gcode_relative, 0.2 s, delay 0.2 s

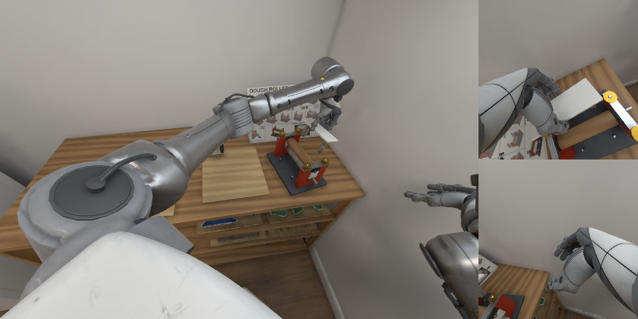R 588 -188 307, 50 50 -70, 70 -71 -1, 50, tips 13 18 134, 25 84 135, 6 84 136, -11 84 132. L 799 122 239, -22 13 -97, -81 53 25, 53, tips 13 -14 134, 26 -83 135, 6 -83 135, -11 -83 131. Base. Head 36 47. Camera 122 46 688, 55 40 -73, 59 -81 0

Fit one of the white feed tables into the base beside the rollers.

T1 G91 G1 X0.0 Y-0.4 Z-0.1 A0.0 B0.0 C0.0 S49.5
T2 G91 G1 X-0.4 Y-1.8 Z-32.4 A-0.1 B-0.1 C-0.7 S37.9
T2 M100 (index) -1.0 -0.7 0.0
